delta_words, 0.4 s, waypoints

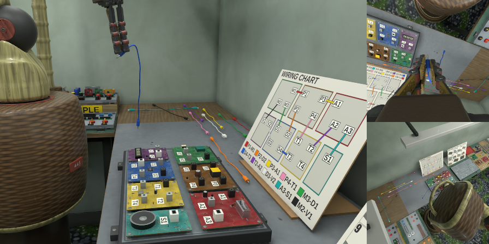R -190 16 926, 15 99 8, -51 1 86, 11. Base. Camera 1160, 0 26 97, 100 -1 0

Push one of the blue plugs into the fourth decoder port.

R left 1 near 1 tipaway 0 close 3 B500500500
